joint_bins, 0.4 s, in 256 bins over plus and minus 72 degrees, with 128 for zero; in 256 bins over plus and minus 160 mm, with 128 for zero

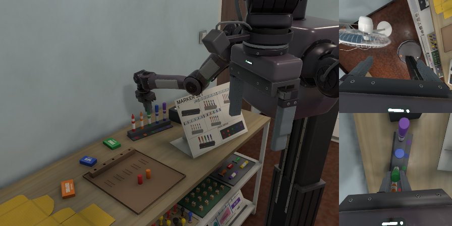R joints 15 34 47 48 22 -83 75, 283 -733 936, -18 -11 -98, -48 88 -1, 19. L joints -2 144 19 105 -84 55 119, 396 348 1415, 0 0 -100, 0 -100 0, 110. Torso joints 923. Base. Camera 670 701 1647, -30 -84 -44, -94 34 -1

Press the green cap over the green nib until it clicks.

126 127 127 135 130 122 127 0 128 128 127 128 128 128 127 255 128 128 128 128
